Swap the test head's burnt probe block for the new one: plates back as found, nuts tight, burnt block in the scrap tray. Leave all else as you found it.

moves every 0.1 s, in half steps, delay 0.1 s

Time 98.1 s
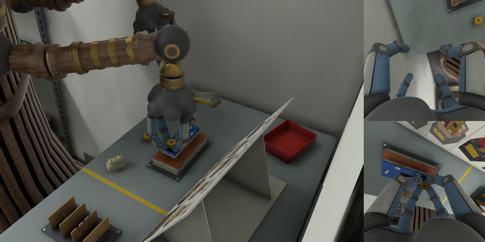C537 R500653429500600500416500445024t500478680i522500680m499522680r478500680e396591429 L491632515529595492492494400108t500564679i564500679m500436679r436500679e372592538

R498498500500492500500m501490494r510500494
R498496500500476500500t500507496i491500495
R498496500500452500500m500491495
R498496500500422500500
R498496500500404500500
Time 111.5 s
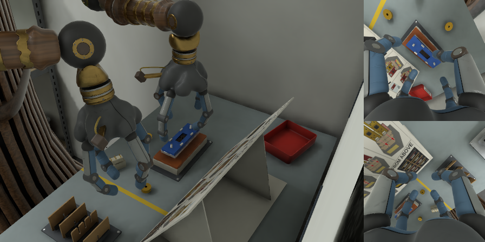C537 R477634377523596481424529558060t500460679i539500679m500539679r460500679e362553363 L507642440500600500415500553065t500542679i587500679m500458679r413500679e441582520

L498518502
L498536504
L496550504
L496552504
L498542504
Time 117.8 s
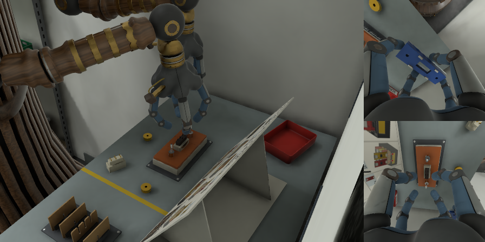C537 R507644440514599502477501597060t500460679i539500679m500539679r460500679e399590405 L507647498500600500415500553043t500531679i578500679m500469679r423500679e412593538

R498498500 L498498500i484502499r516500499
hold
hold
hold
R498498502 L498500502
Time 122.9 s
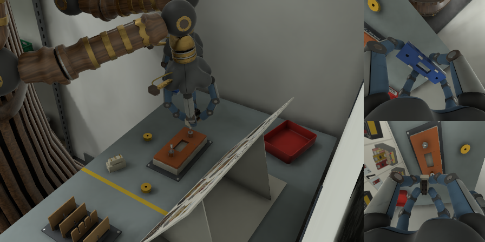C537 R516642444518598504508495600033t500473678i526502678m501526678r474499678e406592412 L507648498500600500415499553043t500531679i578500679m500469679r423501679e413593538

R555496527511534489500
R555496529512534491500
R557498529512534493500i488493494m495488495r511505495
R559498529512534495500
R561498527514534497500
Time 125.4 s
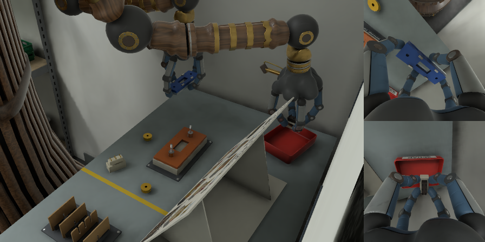C537 R590651452517598503598483496033t500473678i526501678m501526678r474499678e473580442 L507648498500600500415499553043t500531679i578501679m500469679r423500679e412593538

R500510502500500502500
R502532502497500510500 Li484501499r515503499
R500544502497500516500
R498542502497500514500
R498536502497500510500
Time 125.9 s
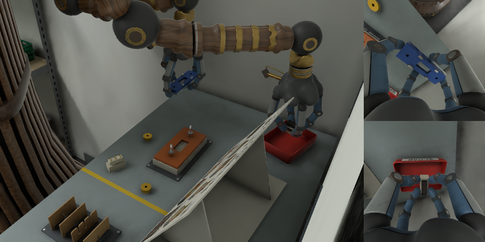C537 R591658453511599502599489496033t500473678i526501678m500526678r474499678e479577443 L507648499500600500415499553043t500531679i578500679m500469679r423500679e412593538

R498528502
R496522502
R496520500
R498516500
Rt501510495m492488494r511508494
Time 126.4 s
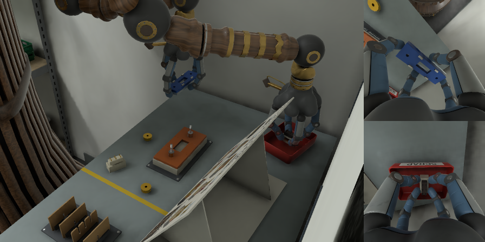C537 R591666453506600501600494496033t500473678i526501678m500526678r474499678e484573443 L507648498500600500415499553043t500531679i578500679m500469679r423500679e412593538

hold
hold
Rt501507497i491496496m496491496r509504497
Rt500503499i497498499m498497499r503502499
Rt500499500i501500500m500501500r499500500
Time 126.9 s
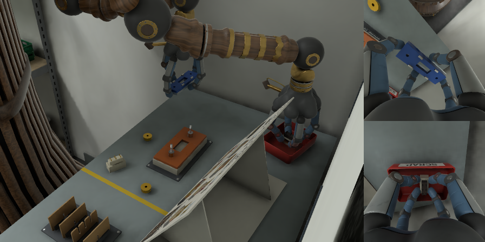C537 R591667453506600501600494496033t500473678i526501678m501526678r473499678e484573443 L507648499500600500415499553043t500531679i578500679m500469679r423500679e412593538

Rt500498500i501499500m500501500
Rt500498500i502499500m499501500r498500500
Rt500497500i502498500m499502500r497501500
Rt500494500i507498500m499507500r493501500
Rt500489500i513498500m499512499r489502500
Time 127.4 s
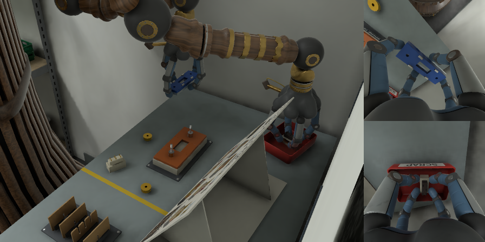C537 R591668453506600501600494496039t500470678i528502678m501529679r471498678e484573443 L507648499500600500415499553043t500531679i578500679m500469679r423500679e412593538

Rt500492500i510499500m499510500
Ri506499501r494501501
R498496502i502500501m500502501r498500501
R498484502
R498468500
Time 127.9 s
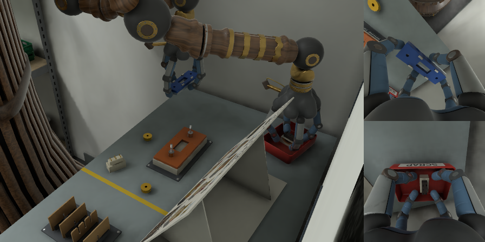C537 R591668453506600501600494496059t500461678i540500679m500540679r460500679e484573443 L507648498500600500415499553043t500531679i578500679m500469679r423500679e412593538

R498458500
R496452502500498498500
R494442502500492492500
R486434501501484486500
R468430504499478482500
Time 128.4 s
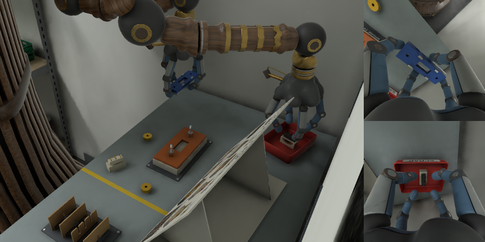C537 R590656453509600502600491499059t500461678i540500679m500540679r460500679e480576443 L508648499500600500415499553043t500531679i578500679m500469679r423500679e412593538

R447432509499476480500
R425450514499476480500
R409472517499474482500
R399490519497472486500
R395498517497472490500
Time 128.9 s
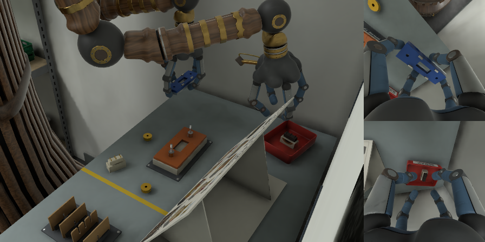C537 R573641456528596505593472523059t500461678i540500679m500540679r460500679e448591435 L507648499500600500415499553043t500531679i578500679m500469679r423500679e412593538

R393502511496472492500
R394504503494472494500
R392506491492472498500
R395508481492472502500
R397508473492474504500
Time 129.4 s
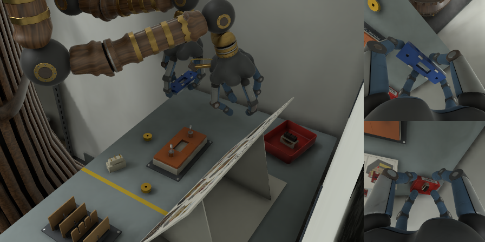C537 R547641457532594507583468546059t500461678i540500679m500540679r460500679e425594424 L507648499500600500415499553043t500531679i578500679m500469679r423500679e413593538

R400508465490474503500
R402508461490472503500e421488444
R402508461490472501500
R402508463490474501500
R402508463490474503500
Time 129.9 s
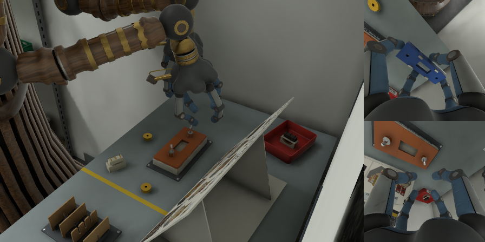C537 R520643448529595507568474568059t500461678i540500679m500540679r460500679e402591410 L507648499500600500415499553043t500531679i578500679m500469679r423500679e413593538

R402508463490472503500
R402508461488472503500
R404508463488474505500
R404508463490474507500 Lt501490496m500514494r516501499
R404508463490474507500
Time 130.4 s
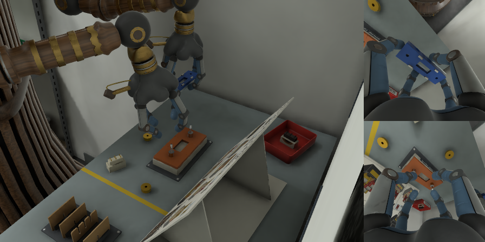C537 R493646437525597504549484586059t500461678i540500679m500540679r460500679e380581394 L507648498500600500415499553043t500531679i578500679m500469679r423500679e413593538

R404508463490474507500
R408506465492474508500
R416506468494476510500
R433504475494482508500
R453504484496486506500
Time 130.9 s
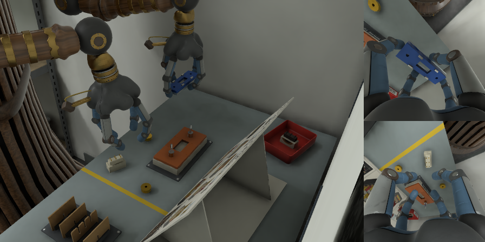C537 R468648427518598500527495596059t500461678i540500679m500540679r460500679e365566377 L507648498500600500415499553043t500531679i578500679m500469679r423500679e413593538

R474502493
hold
R498498502
hold
R498502502
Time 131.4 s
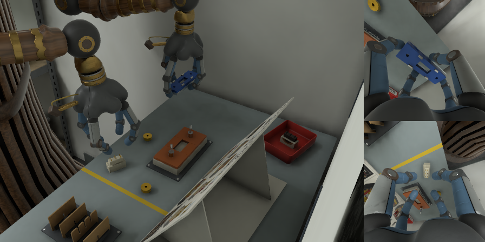C537 R462649424515599500521497598059t500461678i540500679m500540679r460500679e362562373 L508648498500600500415499553043t500531679i578500679m500469679r423500679e413593538

R498522502500500508500
R498542502501500518500
R500548504501500520500
R502544504499500518500
R500536502
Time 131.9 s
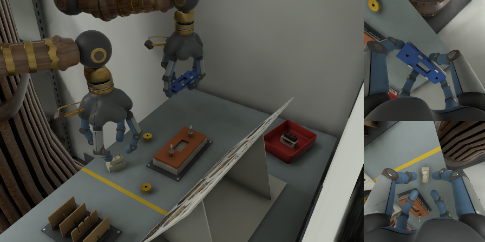C537 R461656425505600500521499598059t500461678i540500679m500540679r460500679e368567376 L507648498500600501415499553043t500531679i578500679m500469679r423500679e413593538

R496528500500500504500
R494524500
R498522502
R500524502
R500522502
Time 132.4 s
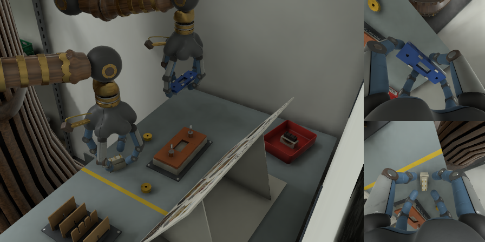C537 R461665425499600500521500598059t500461678i540500679m500540679r460500679e372571378 L507647498500600500415499553043t500531679i578500679m500469679r423500679e413593538

R498512500
R498502502
hold
hold
Rt500502501i497500500m500497500r503500500
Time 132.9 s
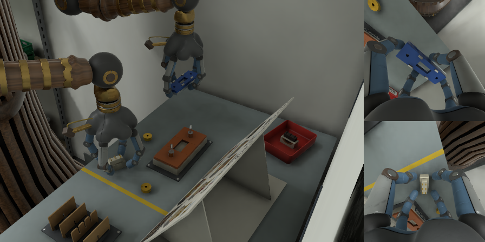C537 R461668425500600500521500598059t500461678i540500679m500540679r460500679e372571378 L507648498500600500415499553043t500531679i578500679m500469679r423500679e413593538

Rt500507501i491500500m500491500r508500500
Rt500511500i488500500m500488500r512500500
Rt500513500i487500500m500487500r512500500
Rt500513500i487500500m500487500r513500500
Rt500505500i496500499m500496499r504500499
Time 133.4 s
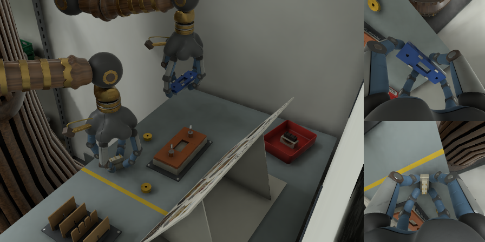C537 R461668425500600500521500598037t500472680i529501680m500528680r471500680e372571378 L507648498500600500415499553043t500531679i578500679m500469679r423500679e413593538

Rt500503496i493498495m499493495r506501495
Rt500506494i488497492m498488492r511502493
R498496502t500509494i484497491m498485491r514502492
R498482500i486497493m498487493r513503494
R498466500m498488494
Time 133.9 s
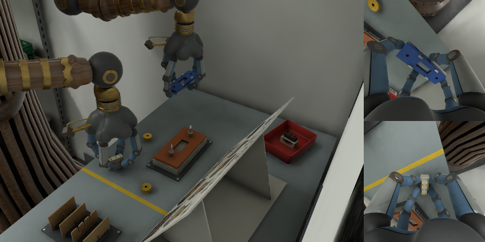C537 R461668425500600500521500598032t500473678i526502678m501525678r474498678e372571378 L507648498500600500415499553043t500531679i578500679m500469679r423500679e413593538

R498444502500496500500
R500426502500490500500i487496494m497489495r512504494
R512416507500486500500
R527418511500482500500
R549434519498482500500
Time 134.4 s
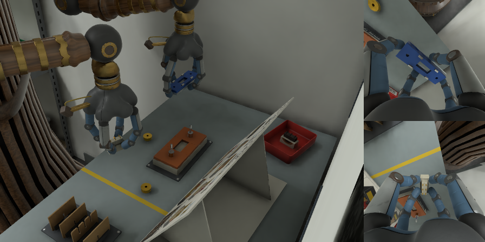C537 R463650426500600500513499599032t500474678i526502678m502525678r474498678e372569375 L507648498500600500415499553043t500531679i578500679m500469679r423500679e413593538

R565452525498482500500i487495494m496489495
R581472530500482500500
R589488531500482502500 Lm500513494r515502499
R590496533500482500500i487494494r512505495
R590500535500482498500
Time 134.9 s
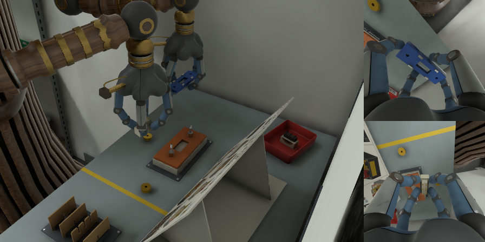C537 R487641433499600501494499600032t500474678i526501678m501525678r474498678e396583385 L508648498500600501415499553043t500531679i578500679m500469679r423500679e413593538

R588508533498482498500
R581516530498482500500i487493494m495488495r512505494
R561528523498484498500
R539540514500488498500
R516544505500494498500
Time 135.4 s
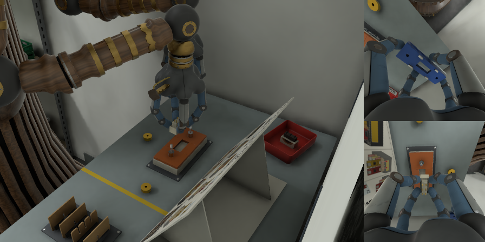C537 R505646440499600500480500598032t500474678i526501678m502525678r474499678e411590398 L508648499500600500415499553043t500531679i578500679m500469679r423501679e413593538

R502542500
R498538500498498496500i487492493m494489494r512506494
R496532500e501498488
R496518502
hold
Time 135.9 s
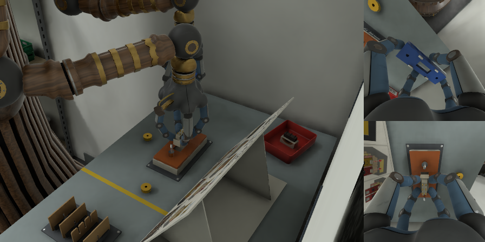C537 R507657440500600499477501597032t500473678i526501678m501525678r474499678e412590397 L507648498500600501415499553043t500531679i578500679m500469679r423501679e413593538

hold
hold
R498502500502500500500i487491494m493489495r512507494
R498506500
R498508502
R498508502
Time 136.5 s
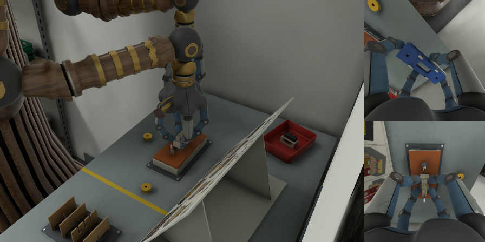C537 R507658440500600500477500597032t500473678i526501678m501526678r474499678e412590397 L507648498500600500415499553043t500531679i578500679m500469679r423501679e413593538

R498506502
R498504500m492489494
R498504500
R498504502
R498504502
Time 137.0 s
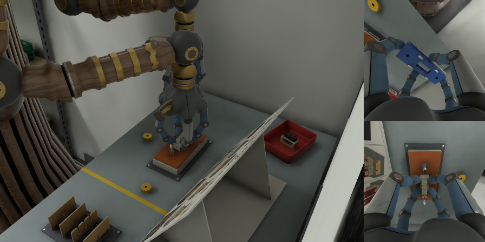C537 R507660440500600500477500597033t500473678i526501678m501526678r474499678e412590397 L507648498500600500415499553043t500531679i578500679m500469679r423501679e413593538

R498504502
R498504502
R498504502
R498504502
R498502502
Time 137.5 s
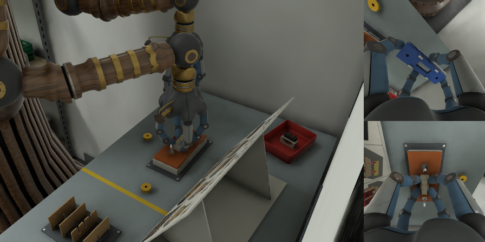C537 R507662440500600500477500597033t500473678i526501678m501526678r474499678e412590397 L507648498500600500415499553043t500531679i578500679m500469679r423501679e413593538

R498500502
hold
hold
R498500502t500505498i493496497m496494498r506504497 Lt501489495i484502499m500512495
Rt500501500i499500500m500499500r501500500
Rt500499500i501500500m500501500r499500500
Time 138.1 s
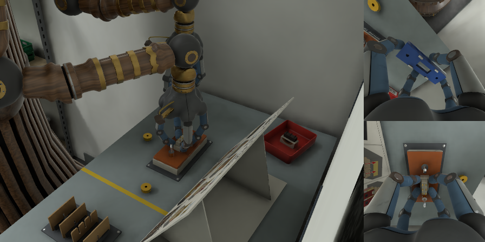C537 R507662440500600500477500597034t500473678i527501678m502526678r474499678e412590397 L507648498500600500415499553043t500531679i578500679m500469679r423500679e413593538

Rt500498500i502499500m499501500r498500500
Rt500497500i502499500m499502500r498501500
Rt500497500i503499500m499503500r497501500
Rt500493500i507499500m498508500r492501500
Rt500492500i508498500r493501500
Rt500493500i505499500
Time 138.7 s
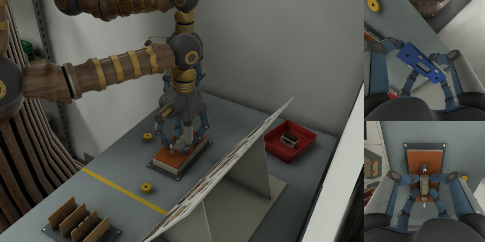C537 R507662440500600500477500597045t500467678i533501678m501532678r468499678e412590397 L507648498500600500415499553043t500531679i578500679m500469679r423500679e413593538

Rt500495500
Rt500498500
Ri499500500m500499500r501501500
R498492500t500505499i494500498m500493498r506501498
R498478500t500509497i488500495m500488495r512500495
R498468502t500510496i487500494m500487494r513500494
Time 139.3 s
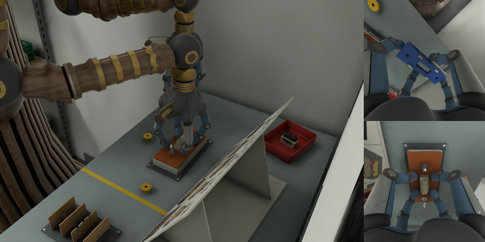C537 R507662440500600500477500597052t500462678i534500678m500534678r466500678e412590397 L507648498500600500415499553043t500531679i578500679m500469679r423500679e413593538

R498464502t500498501i505500502m500506502r494500502
R496460500498498500500t500495503 L498498496
R496452498498496498500 L499498488
R491444486496496496500r496500502 L497498478
R480440465494494496500 L498496468
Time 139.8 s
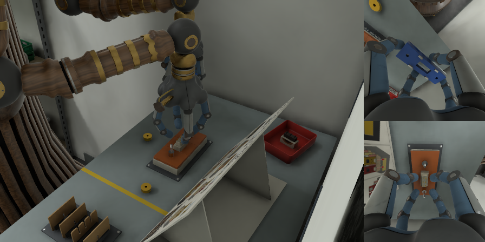C537 R507650439501600500475501597051t500464679i535500678m500534678r465500678e411590396 L508648497500600501415499553043t500531679i578500679m500469679r423500679e414593538

R469448442492492494500 L498496458
R460462422492490492500 L497498448
R452474409492488492500 L495498438
R449482405492488492500e434448415 L498498430
R451488405490490492500e432442418 L498498424
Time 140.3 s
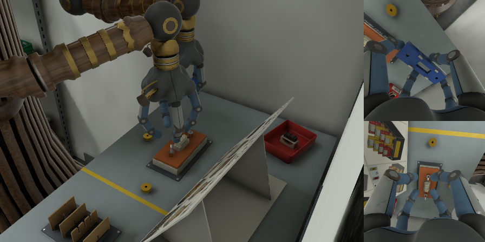C537 R499639422508599494468509594052t500464679i535500678m500535678r464500679e400583382 L507648484500600501415499553043t500531679i578500679m500469679r423500679e419592536

R451490405490490494500 L498498422
R451488405490490494500 L498498422
R451486405490490492500 L498498422
R451486407490490492500 L498498424
R452488413490492494500 L498498426
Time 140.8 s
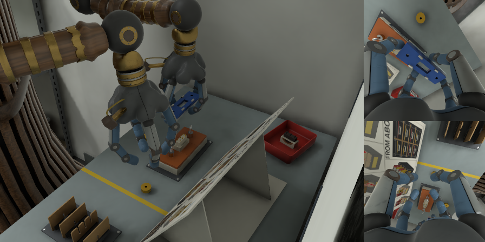C537 R485636393517597486459520589052t500464679i535500678m500535678r464500679e375561359 L507648460499600501415499553043t500531679i578500679m500469679r423500679e432587528

R460490426492492494500e437440481 L496498430
R469494444494494496500e443468511 L497500438
R480494469e461490524 L499502450
R491496490498500498500e483498515 L498506462
Re498500504 L497512476
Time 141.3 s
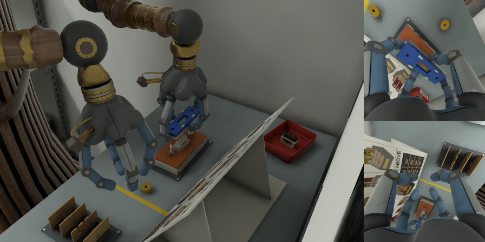C537 R477634377522596482456526586052t500464679i535500678m500535678r464500679e363552360 L507649444499600501415499553043t500531679i578500679m500469679r423500679e439583521

L499514488
L498510494
hold
hold
hold
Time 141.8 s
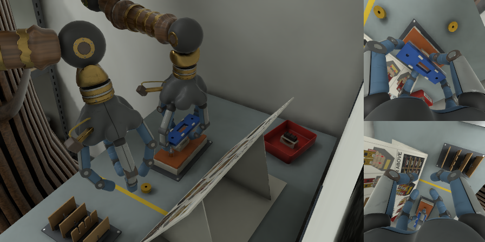C537 R477634377522596481456527586052t500464679i535500678m500535678r464500679e363552360 L507652440500600501415499553043t500531679i578500679m500469679r423500679e440582519

Lt501490496i484503499r515500499
hold
L498498502
L496504504498500498500
L494510506
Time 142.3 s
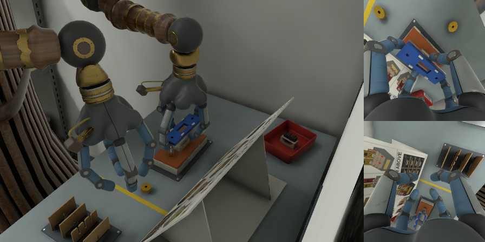C537 R477634377522596481456527586052t500464679i535500678m500535678r464500679e363552360 L507652440500600500415500553043t500531679i578501679m500469679r423499679e439583519

L494512504t501489495i484501499r515502499
L498510502
L498508502
L498508502
L498506500
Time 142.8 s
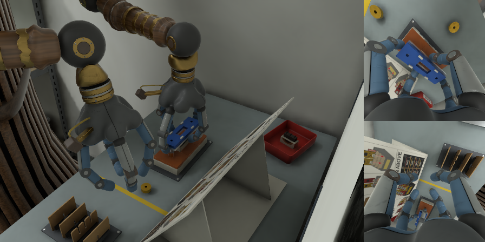C537 R477634377522596481456527586052t500464679i535500678m500535678r464500679e363552360 L507656440500600500415500553043t500531679i578500679m500469679r423500679e439583520

L498506500
L500504502
hold
L498498502
hold
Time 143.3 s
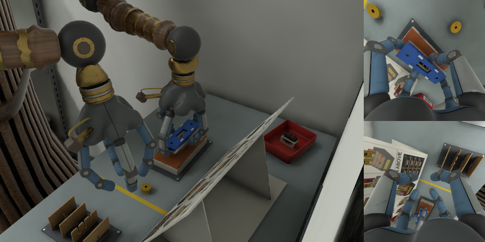C537 R477634377522596481456527586052t500464679i535500678m500535678r464500679e363552360 L507658440500600500415500553043t500531679i578500679m500469679r423500679e439583520

L496500502
Lt501490496i483501499m499512495r515503499
L498500500
hold
L498500502
hold
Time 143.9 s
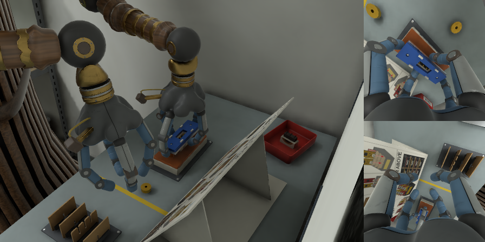C537 R477634377522596481456527586052t500464679i535500678m500535678r464500679e363552360 L507658440500600500415500553043t500531679i577500679m500469679r423501679e439583519

hold
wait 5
L498498502
L498500502500502500500t501490496i483503499m500512495r515501499
L498502502
hold
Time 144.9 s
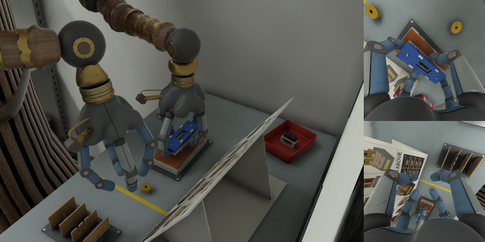C537 R477634377522596481456527586052t500464679i535500678m500535678r464500679e363552360 L507659440500600500416500554043t500531679i578500679m500469679r423501679e439583520

L498500502
L496500502
L496500502
L496500500
L498500500
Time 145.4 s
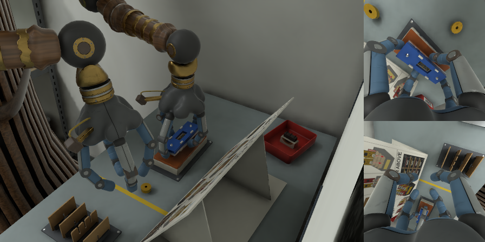C537 R477634377522596481456527586052t500464679i535500678m500535678r464500679e363552360 L507660440500600500416500554043t500531679i578500679m500469679r423501679e439583520

L498500502
L498500502
L498500502
L498500502
L498502502
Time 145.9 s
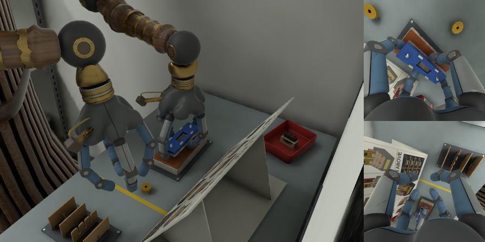C537 R477634377522596481456527586052t500464679i535500678m500535678r464500679e363552360 L507660440500600500416500554043t500531679i578500679m500469679r423500679e439583519

L498504502
L498502502
hold
hold
Lt500504499i507500500m500497500r493500500
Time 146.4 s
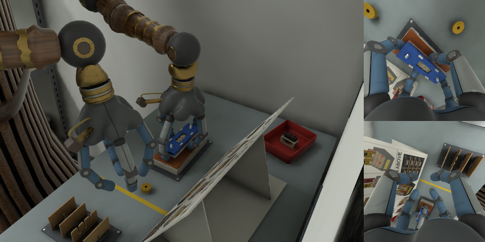C537 R477634377522596481456527586052t500464679i535500678m500535678r464500679e363552360 L507661440500600500416500554043t500531679i578500679m500469679r423500679e439583519

hold
Lr493500500
Lt500504499i506500500m500497500r493500500
L496500502t500505500
Lt500506501m500497500
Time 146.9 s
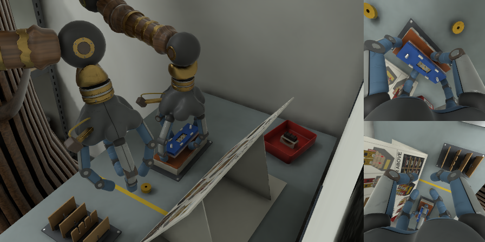C537 R477634377522596481456527586052t500464679i535500678m500535678r464500679e363552360 L507661440500600500416500554052t500536678i585500679m500465679r414500679e439583519

Lt500505501m500497499
Lm500497500
Lm500496500
Lm500496501
hold
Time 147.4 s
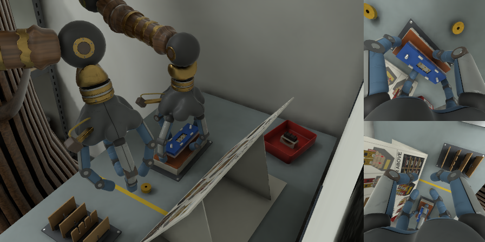C537 R477634377522596481456527586052t500464679i535500678m500535678r464500679e363552360 L507662440500600500416500554063t500542679i587500679m500460679r413500679e439583519

Lm500498500
Rt500502500i499500500m500499500r502500500 L498496502
Rt500503499i497500499m500497499r505500498 L498478502
Rt500502500i499500500m500499500r502500500 L498458502
Rt500503499i496500499m500496499r505500498 L500446502
Rt500500501i500500501m500500501r499500501 L498442502
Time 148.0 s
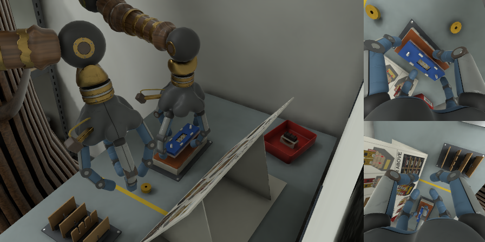C537 R477634377522596481456527586048t500466678i534500678m500533678r467500678e363552360 L507657440500600500416501554065t500542679i587500679m500458679r413500679e438583520

L496436510498500498500
L491434524498500494500
R498498502 L483440549498500492500
L476454573497500490500
L471470593497500490500
